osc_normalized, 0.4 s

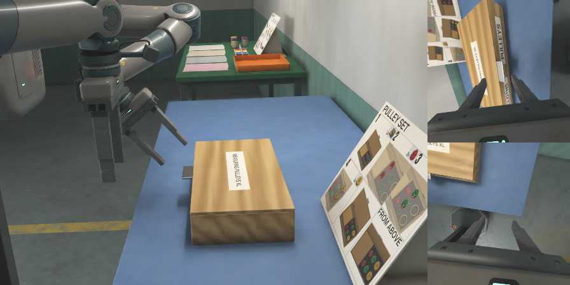R 396 -401 1058, 0 1 -100, 0 -100 -1, 77. L 467 -18 941, 64 0 -77, -77 0 -64, 71. Base. Camera 579 -1211 1379, 0 94 -33, 100 -1 -4

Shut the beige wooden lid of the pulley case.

[0.000, 0.000, 0.000, 0.000, 0.000, 0.000, -0.20, -0.034, 0.061, 0.208, 0.011, 0.193, 0.000, -0.21, 0.000, 0.000, 0.000]
